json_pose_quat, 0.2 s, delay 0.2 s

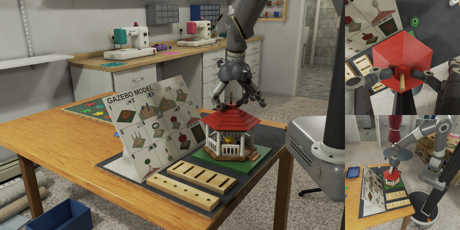R 440 263 197, 12 4 -99, 36 -93 0, 44, tips 0 -35 157, 30 117 164, 0 32 160, -30 117 164. Base. Camera -574 468 527, 94 1 -33, -1 -100 -4
{"arm": {"position": [0.440, 0.263, 0.197], "rotation": [0.010, -0.981, -0.183, -0.064], "gripper": 0.044, "thumb": [0.000, -0.035, 0.157], "index": [0.030, 0.117, 0.164], "middle": [0.000, 0.032, 0.160], "ring": [-0.030, 0.117, 0.164]}, "base": [0.000, 0.000, 0.000]}

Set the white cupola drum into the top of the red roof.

{"arm": {"position": [0.440, 0.264, 0.230], "thumb": [0.000, -0.035, 0.158], "index": [0.030, 0.124, 0.158], "ring": [-0.030, 0.124, 0.158]}}
